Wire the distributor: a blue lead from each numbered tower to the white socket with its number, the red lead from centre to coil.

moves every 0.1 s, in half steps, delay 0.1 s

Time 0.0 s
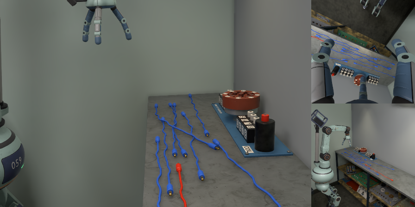C515 R459518531499600500507501600142t500418647i571541647m429541647e373447524

hold
B502502500
B506506501
B512511503
B518517505
B524523506
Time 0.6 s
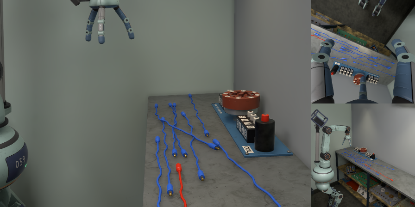C515 R463518535500600500506500600142t500418647i571541647m429541647e378447528

B528527506
B532530507
B535533509
B536536509
B537536509
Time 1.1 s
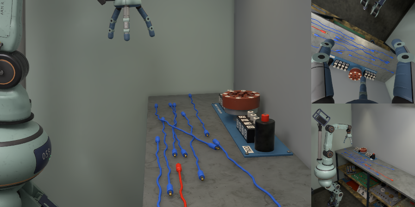C515 R482518554499600500503500600142t500418647i571541647m429541647e396447544

B537536509
B536535509
B534532508
B531529507
B527526506
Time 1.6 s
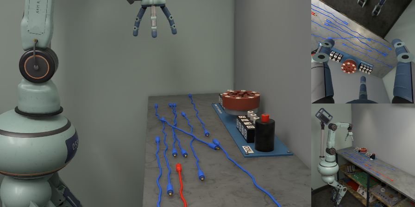C515 R501518576499600499500501600142t500418647i571541647m429541647e416447562

B522522505
B517516504
B512511503
B506505502
hold
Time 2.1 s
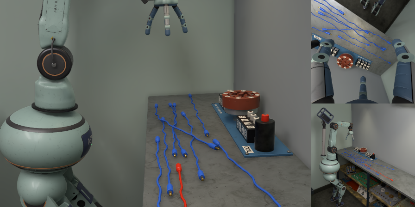C515 R510519585499600499499501600142t500418647i571541647m429541647e424447571

hold
hold
hold
R503506495500504500500t500502500i498499500m502499500
R506514485500508500500t500512500i490494500m510494500
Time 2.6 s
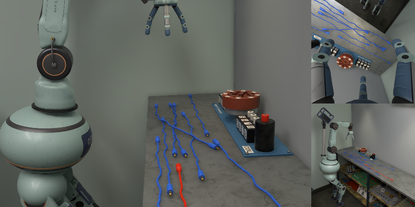C515 R509519584499600499500501600142t500419647i570541647m430540647e424447570

R513526472498514501500i490494500m510494500
R519536460497520500500t500510499i491495499m509495499
R523546452497526500500t500507499i491495499m509495499
R525550448497528500500t500506500i490495500m510495500
R527548446497528500500t500505500i489494500m511494500
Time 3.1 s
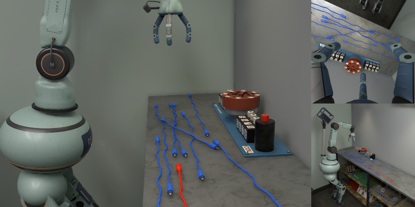C515 R514529573499600498519502598111t500435646i554531646m446531646e430448570

R525548448497526500500t500506500i489494500m511494500
R524550446496526498500t500507500i490494500m510494500
R525550445496526498500t500508500i490494500m510494500
R525552445496526498500t500509500i490494500m510494500
R525552445496526498500t500509500i490494500m510494500
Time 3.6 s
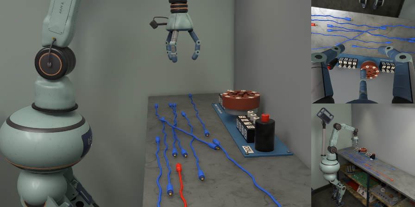C515 R521543558499600496543504590080t500446646i539523647m461523647e440451568

R525550445496526498500t500509500i490494500m510494500
R527550443498526497500t500511500i490494500m510494500
R527552443496526495500t500512500i490494500m510494500
R525552445496524495500t500512500i490494500m510494500
R525552445496524495500t500512500i491495500m509495500
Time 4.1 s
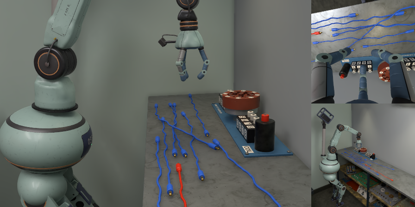C515 R527557543500600493564505577046t500463647i524514647m476514647e451456563

R525552445496524495500t500512500i495497500m505497500
R525552445498522494500t500512500i496498500m504498500
R527552443498522494500t500503499i494497498m506497498
R527550443497522492500t500513494i480488489m520488489
R524550446497522492500t500505499i494497498m506497498
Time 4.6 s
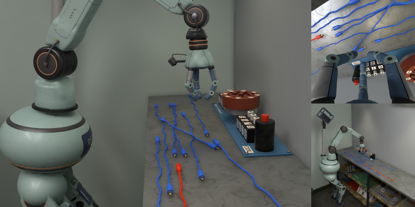C515 R534571527503600491579503561018t500477645i512507644m488507644e462464557

R522548450497520492500t500514495i487492492m513492492
R520548454497516492500t500495502i508505504m492505504
R516546462498512494500t500496503i511506505m489506505
R512542473498510497500
R507538487498506497500m494504503
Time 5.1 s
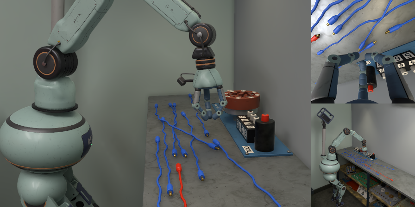C515 R539584516506599488587500549021t500480646i516509646m484509646e470471550

R502534496
R500522500
R500514500500500500500
R500506500
hold
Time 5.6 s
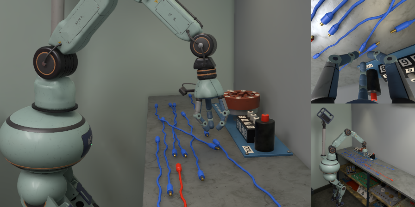C515 R539590515507599488588500548025t500480647i518510647m482510647e472474549

hold
hold
R498508504
R496520508500498500500
R494534512500496500500
R493544513500496500500
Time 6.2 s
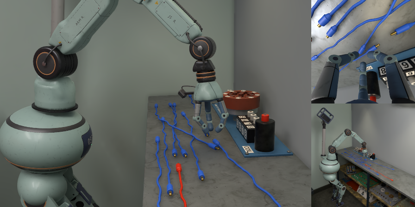C515 R539594517507599488587500550025t500480647i518510647m482510647e473475550

R491550512
R496546508500498500500
R498536504
R500526500
R499516498
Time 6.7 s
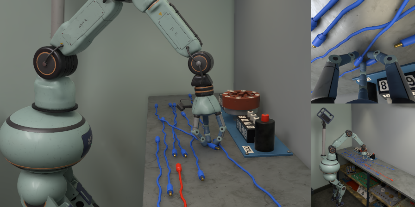C515 R538604518507599488586500551024t500480647i517509646m482510647e477479549

R499512498
hold
hold
Rt500504501i499499502m505497500
hold
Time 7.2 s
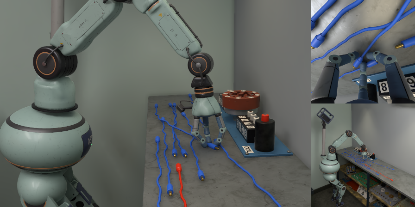C515 R538604518507599488586500551022t500481646i515509645m483510647e477480549

Rt500505500
Rt500501500i498498501m501499500
Ri497498501m500499499
hold
Ri497498501
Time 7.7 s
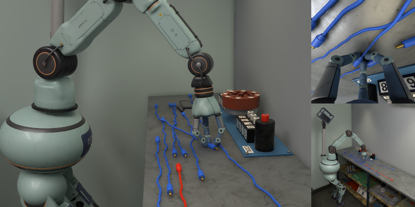C515 R537604518507599488586500551015t500483647i510506646m485509647e477480549

Ri497498501
Ri497498501
Ri497498501
Ri496498501
Ri496498500
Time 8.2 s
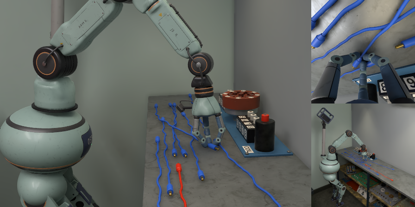C515 R538604518507599488586500551011t500483647i506503647m485509647e477480549

Ri496497500
Ri496497500
Rt500514494i485491489m516491491
Rt500526484i471483472m531482476
Rt500535475i463478455m537478463
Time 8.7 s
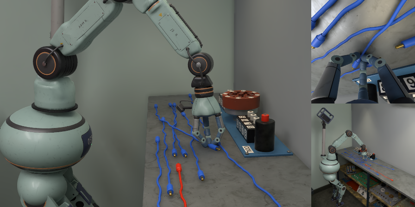C515 R537604518507599488586500551002t500485646i502502646m493505643e477480549

Ri463478456m532481468
Rm531482470
Rt500533477
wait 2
R500502500
R500492500
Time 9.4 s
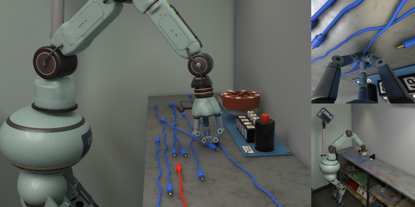C515 R538604518507599488586500551000t500486645i502502646m494504642e477480549

R501474502502502499500
R502458506501504494500t500528482i467480465m526485477
R507452515500512490500t500523486i472483474m521488484
R513454526502520483500t500518491i478487482m514492490
R520460538505530474500t500516492i480488484m513493492
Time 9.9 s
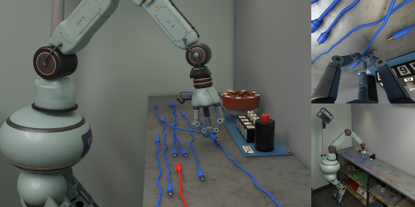C515 R539594522514598488590493543001t500485646i502502646m494504642e472473552

R524462547506540465500
R526462553510544461500
R526464553516542459500
R525466552519540460500
R525468552522538463500t500518490i478487481m515491489
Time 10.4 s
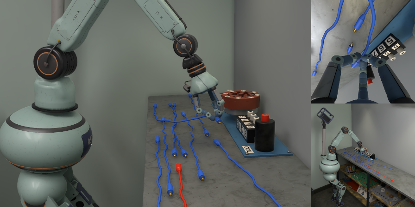C515 R548584535543589487590458504001t500485646i502502646m493504643e463464559

R525468552524536463500t500516492i480488484m513492492
R525468552527536463500
R527466555532536463500
R530466558536532462500m514492491
R530466558540530461500
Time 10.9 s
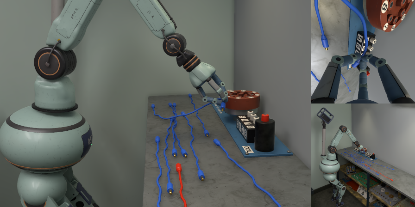C515 R556575549568573489565434462001t500485646i502502646m493504643e459461565

R529466556544530463500t500518490i478486481m516491489
R529466556547526463500t500522487i474484476m520489485
R527468555549524465500t500518490i478486481m516491489
R528468552550522466500t500521488i474484477m519489486
R527470550548518467500
